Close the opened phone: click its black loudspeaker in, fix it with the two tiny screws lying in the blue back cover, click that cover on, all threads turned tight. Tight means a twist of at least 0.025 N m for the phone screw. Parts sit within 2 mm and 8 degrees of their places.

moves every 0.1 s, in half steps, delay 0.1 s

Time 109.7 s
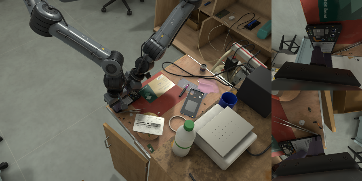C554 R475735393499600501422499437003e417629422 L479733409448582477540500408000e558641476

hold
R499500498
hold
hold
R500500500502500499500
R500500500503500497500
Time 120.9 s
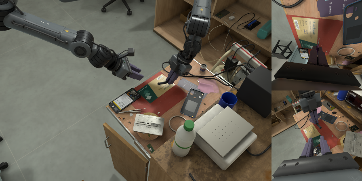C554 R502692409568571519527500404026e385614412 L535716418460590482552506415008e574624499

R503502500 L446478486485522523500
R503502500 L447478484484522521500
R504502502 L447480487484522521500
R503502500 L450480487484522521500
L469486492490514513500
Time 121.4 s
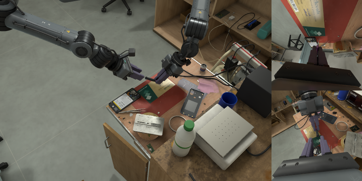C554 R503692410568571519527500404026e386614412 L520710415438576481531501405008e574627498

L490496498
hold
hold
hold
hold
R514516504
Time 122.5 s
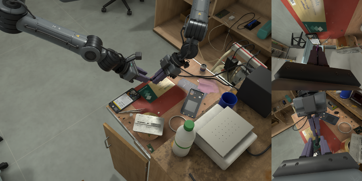C554 R510700412568571519527500404026e394619413 L517709414435574482527500404008e573628497

R518518506
R506506500
hold
R500500500500500500474
hold
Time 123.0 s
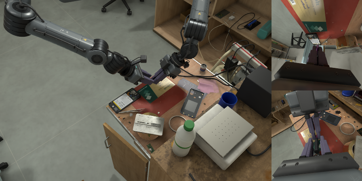C554 R514704413568571519527500404026e399622414 L517709414435574481527500404008e573628497

hold
hold
hold
hold
hold
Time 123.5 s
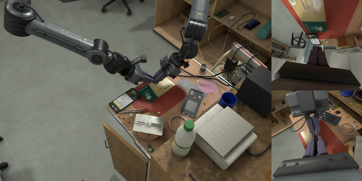C554 R514704413568571519527500404012e399622414 L517709414435574482527500404008e573628497

hold
hold
hold
L500500500500500500516
hold
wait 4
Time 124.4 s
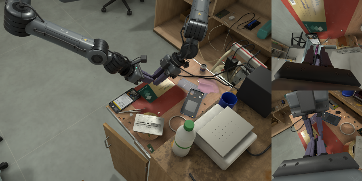C554 R514704413568571519527500404011e399622414 L517709414435574482527500404024e573628497

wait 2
L518480506
R496500498498498501500 L535460510
R483504496490490506500 L533464508
R468508493481482511500 L520478504
R457510492476478515500 L507490502
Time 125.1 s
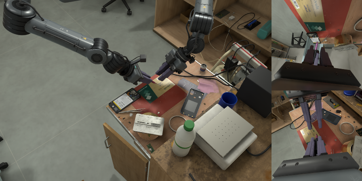C554 R511705412565574519532496405011e399621414 L523702416435574481527500404024e575625501

R455510491476476515500
R458508491479474515500
R458508491479474515500
R457508489479476515500
R458510491482474516500 L494502500500498500494
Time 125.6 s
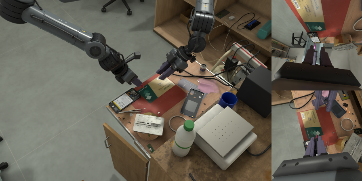C554 R499707410549586514555482418011e400610415 L524701416435574482527500404024e575624501

R458510491483474517500 L471514493502492499500e499502493
R457508489483474517500e508480506 L444528487503484495500
R455508491483472517500e504486505 L422540482504476492500
R455508491483472517500e507488505 L411546481504474492494
R458506491486472517500e507488505 L409546480504472492500
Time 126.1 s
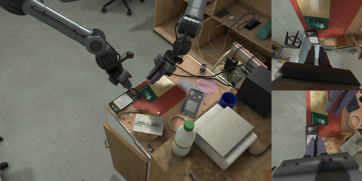C554 R487710407532594510577481439011e402603417 L510708413441577475540501409012e574627499

R458508491487472519500 L412546480504472492496
R457508489487472519500 L415546480504474492500
R455508491487472519500 L422546482502478493497
R455506491490472519500 L439546484502484496500e466528453
R458506491491472518500 L459546485502488496500
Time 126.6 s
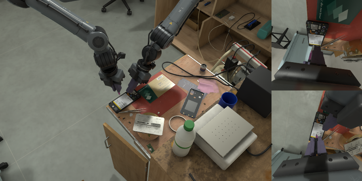C554 R475712405513599504593490464011e406598420 L487722408454582465560500420000e566636486

R465508490493474516500 L477546488
R469512492494480515500 L485544492
R482518497496488508500 L493526495
R494522500497494503500e502518496 L499508498
R499514498
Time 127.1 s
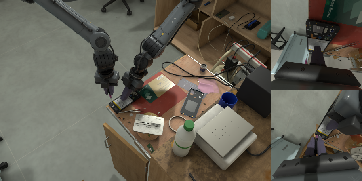C554 R467716403500600500599500483011e412596423 L482731405456583464563500423000e560643479

R500504500
hold
hold
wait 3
L500506500500498500500
L500510500
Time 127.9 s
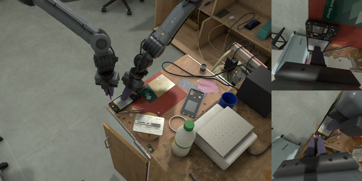C554 R467717403500600500599500483011e411598422 L482732405456582464564500423000e560643479

L498510501500498500500
L498508501
hold
hold
hold
R500506500
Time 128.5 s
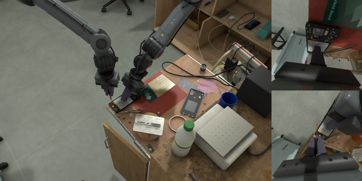C554 R467717403500600500599500483011e411598422 L482733405457582463565500424000e559644479

R500510500
hold
R499502498
hold
hold
R501498502501500502500
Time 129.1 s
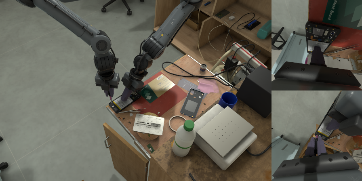C554 R467718403500600500599500483011e412599422 L482733405457582463565500424000e559644479

hold
hold
R500500500
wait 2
R499500498
R497500500500500497500
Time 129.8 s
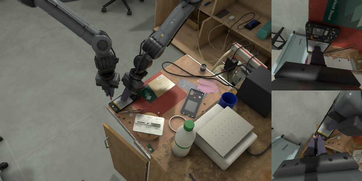C554 R467718403500600500599500483011e412599422 L482733405457582463565500424000e559644479

R497500500
hold
hold
R501500502498500501500
R501500502497500503500
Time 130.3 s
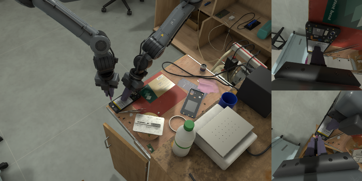C554 R467718403501600500599499483011e411599422 L482733405457582463565500424000e559644479

R501500502
hold
hold
R498502501
R498504501
R498506501
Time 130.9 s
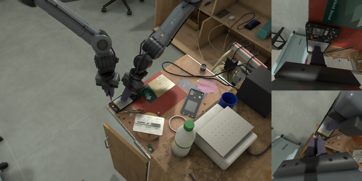C554 R467718403500600499599500483011e412599422 L482733405457582463565500424000e559644479

hold
R498504501
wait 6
R498506501
R498506501500508500500
R498508501500544500500e480530483
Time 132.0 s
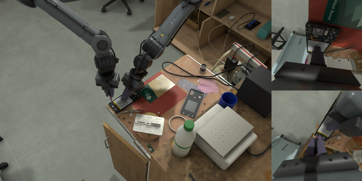C554 R467719403500600499598500482011e412599422 L482733405457582463565500424000e559644479

R500508503500584500500e467548473
R497506503499602498500e464558473
R498504501499604498500
R498504501502604499500
R498504501502604499500
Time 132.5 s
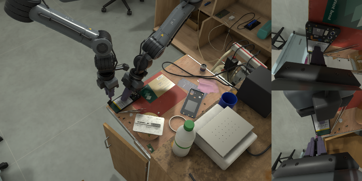C554 R467719403500600499553499415011e405610417 L482733405457582463565500424000e559644479

R500504503500602497500
R500504503499602498500e490522495
R500504503500604500500
R498504501502596499500
R498504501502558499500
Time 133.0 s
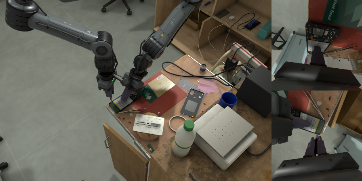C554 R467719403500600499458499409011e402618415 L482733405457582463565500424000e559644479

R498504501500520500500
hold
hold
hold
hold
